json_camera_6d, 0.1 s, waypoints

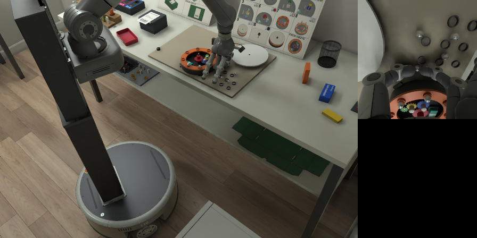R 217 -248 1578, 5 73 68, -60 57 -57, 10, tips 0 -18 158, 30 124 157, 0 15 161, -30 124 157. Base. Camera 1847, -9 -69 -72
{"arm": {"position": [0.217, -0.248, 1.578], "rotation": [0.801, 0.380, -0.463, -0.597, 0.569, -0.565], "gripper": 0.010, "thumb": [0.000, -0.018, 0.158], "index": [0.030, 0.124, 0.157], "middle": [0.000, 0.015, 0.161], "ring": [-0.030, 0.124, 0.157]}, "base": [0.000, 0.000, 0.000]}

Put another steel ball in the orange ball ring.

{"arm": {"position": [0.217, -0.248, 1.578], "rotation": [0.805, 0.375, -0.460, -0.591, 0.573, -0.567], "gripper": 0.000, "thumb": [0.000, -0.016, 0.156], "index": [0.030, 0.123, 0.159], "middle": [0.000, 0.011, 0.158], "ring": [-0.030, 0.122, 0.158]}, "base": [0.000, 0.000, 0.000]}
